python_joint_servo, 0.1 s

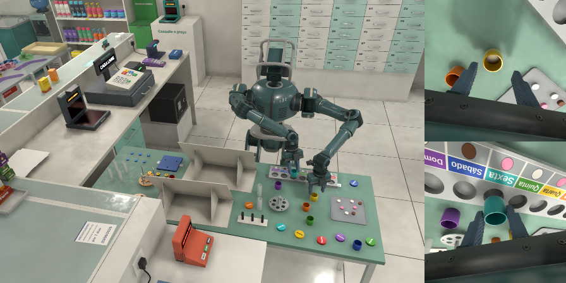R joints 109 -15 -117 93 -95 53 -99, 385 163 65, 32 18 -93, -50 87 -1, 37. L joints 106 43 -123 84 -75 70 -121, 526 286 69, 0 1 -100, -42 91 1, 59. Torso joints 426. Base. Camera 1836 128 1335, -77 -23 -60, -25 97 -6
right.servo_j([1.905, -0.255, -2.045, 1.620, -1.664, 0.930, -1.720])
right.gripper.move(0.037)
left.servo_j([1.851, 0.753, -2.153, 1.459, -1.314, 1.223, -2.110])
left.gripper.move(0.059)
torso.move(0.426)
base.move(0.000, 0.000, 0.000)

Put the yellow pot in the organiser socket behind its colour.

right.servo_j([1.889, -0.257, -2.052, 1.624, -1.687, 0.929, -1.705])
right.gripper.move(0.031)
left.servo_j([1.831, 0.744, -2.156, 1.466, -1.325, 1.202, -2.090])
